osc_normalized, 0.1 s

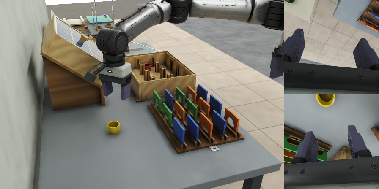R 667 -335 928, -1 0 -100, 50 -87 -1, 58. L 436 107 1082, 0 0 -100, 0 -100 0, 94. Base. Camera 1001 388 1330, -45 -76 -46, -85 52 -2

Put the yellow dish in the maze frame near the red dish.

[0.090, 0.063, -0.074, 0.000, 0.000, 0.000, -0.22, 0.000, 0.000, 0.000, 0.000, 0.000, 0.000, -1.00, 0.000, 0.000, 0.000]
